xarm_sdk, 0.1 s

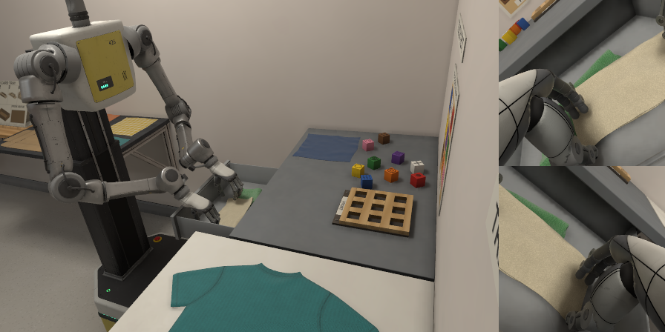R 480 -78 685, 5 0 -100, 100 4 5, 49, tips 13 18 134, 25 83 135, 6 83 135, -11 84 131. L 474 119 691, 5 0 -100, -100 4 -5, 48, tips 13 -19 134, 25 -83 135, 7 -83 135, -11 -84 132. Base. Camera 1180 -1021 1528, -41 78 -47, 91 41 -11
right.set_servo_cartesian([480.1, -78.3, 684.9, 177.0, -0.1, 92.0])
right.set_gripper_position(398)
right.move_thumb(13.3, 18.4, 133.8)
right.move_index(25.2, 83.1, 135.4)
right.move_middle(6.2, 83.2, 135.2)
right.move_ring(-11.2, 84.0, 131.2)
left.set_servo_cartesian([474.0, 118.6, 691.2, -176.9, -0.1, -92.1])
left.set_gripper_position(395)
left.move_thumb(13.4, -18.6, 133.7)
left.move_index(25.1, -82.8, 135.1)
left.move_middle(6.6, -83.2, 135.4)
left.move_ring(-11.5, -83.5, 131.7)
base.move(0.0, 0.0, 0.0)

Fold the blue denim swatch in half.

right.set_servo_cartesian([480.0, -78.1, 686.9, 177.0, 0.0, 92.0])
right.set_gripper_position(397)
right.move_thumb(13.0, 18.5, 133.6)
right.move_index(25.2, 82.9, 135.3)
right.move_middle(6.1, 82.6, 135.0)
right.move_ring(-11.3, 84.1, 131.1)
left.set_servo_cartesian([473.1, 118.6, 694.1, -176.9, -0.1, -92.1])
left.set_gripper_position(392)
left.move_thumb(13.0, -18.1, 133.9)
left.move_index(25.1, -82.9, 135.1)
left.move_middle(6.6, -82.6, 135.5)
left.move_ring(-11.5, -83.7, 131.7)
base.move(0.0, -0.1, 0.0)
